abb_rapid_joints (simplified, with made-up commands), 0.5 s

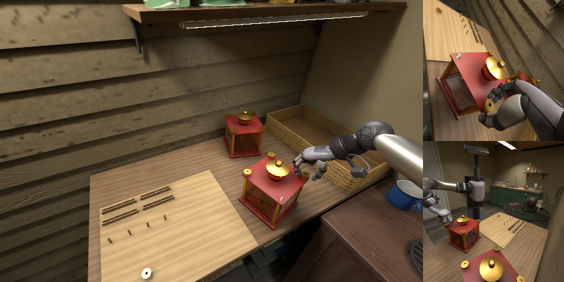R joints 121 67 58 81 -52 -64 -49, 527 -303 157, -2 -2 -100, 60 80 -3, 31, tips 13 17 104, 20 61 105, 5 61 105, -8 34 55. Torso joints 737. Base. Camera 137 -5 593, 79 -2 -61, -2 -100 0
MoveAbsJ [121.2,67.4,58.3,81.2,-52.4,-64.1,-48.6], v10, fine, tool0;
g_MoveTo 31.2;
Set_thumb [12.7,17.4,104.3];
Set_index [20.1,60.9,105.2];
Set_middle [5.3,61.4,105.3];
Set_ring [-8.2,33.7,55.2];
Set_torso [737.1];
Set_base [0.0,0.0,0.0];

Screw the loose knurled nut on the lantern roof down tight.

MoveAbsJ [107.9,48.8,65.6,49.3,-38.4,-97.9,-100.9], v300, fine, tool0;
g_MoveTo 21.0;
Set_thumb [12.7,22.4,104.3];
Set_index [20.1,55.9,105.2];
Set_middle [5.3,56.4,105.3];
Set_ring [-8.1,33.8,55.0];
Set_torso [736.1];
